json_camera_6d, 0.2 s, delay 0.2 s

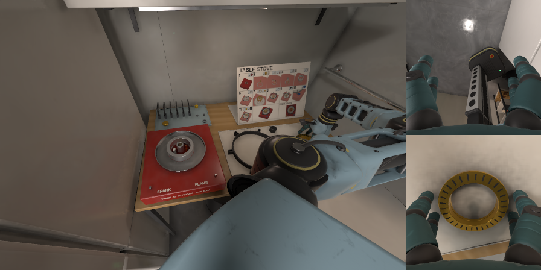R 514 31 673, 0 68 73, 20 -72 67, 112, tips 19 -65 131, 19 65 131, -19 65 131, -19 -65 131. L -376 444 -53, -1 73 68, -28 -65 70, 112, tips 19 66 131, 19 -66 131, -19 -66 131, -19 66 131. Base. Head -50 47. Camera 1395, 0 -68 -74
{"right": {"position": [0.514, 0.031, 0.673], "rotation": [-0.980, -0.148, 0.135, 0.200, -0.717, 0.668], "gripper": 0.112, "thumb": [0.019, -0.065, 0.131], "index": [0.019, 0.065, 0.131], "middle": [-0.019, 0.065, 0.131], "ring": [-0.019, -0.065, 0.131]}, "left": {"position": [-0.376, 0.444, -0.053], "rotation": [-0.960, 0.184, -0.213, -0.282, -0.653, 0.703], "gripper": 0.112, "thumb": [0.019, 0.066, 0.131], "index": [0.019, -0.066, 0.131], "middle": [-0.019, -0.066, 0.131], "ring": [-0.019, 0.066, 0.131]}, "base": [0.000, 0.000, 0.000], "head": [-0.870, 0.827]}

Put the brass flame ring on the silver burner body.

{"right": {"position": [0.514, 0.034, 0.676], "rotation": [-0.980, -0.146, 0.136, 0.200, -0.718, 0.667], "gripper": 0.096, "thumb": [0.019, -0.053, 0.131], "index": [0.019, 0.053, 0.131], "middle": [-0.019, 0.053, 0.131], "ring": [-0.019, -0.053, 0.131]}, "left": {"position": [-0.377, 0.444, -0.053], "rotation": [-0.960, 0.185, -0.213, -0.281, -0.653, 0.703], "gripper": 0.112, "thumb": [0.019, 0.066, 0.131], "index": [0.019, -0.066, 0.131], "middle": [-0.019, -0.066, 0.131], "ring": [-0.019, 0.066, 0.131]}, "base": [0.000, 0.000, 0.000], "head": [-0.871, 0.827]}
